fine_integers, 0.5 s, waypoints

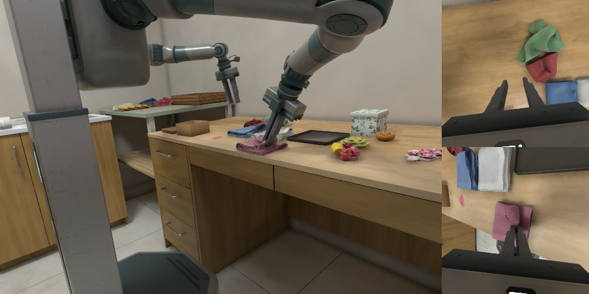R 442 -249 768, 1 50 -87, -2 -87 -50, 6. L 713 214 872, 21 -5 -98, 0 -100 5, 42. Base. Camera -209 -832 962, 59 77 -23, 78 -62 -9
44172,-24926,76780,-26193,276,-30,586,71269,21421,87208,30715,66,3277,4238,0,0,0

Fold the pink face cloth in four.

44130,-25299,76770,-26882,283,-43,2985,71258,21443,87208,30680,227,3237,4238,3,0,0
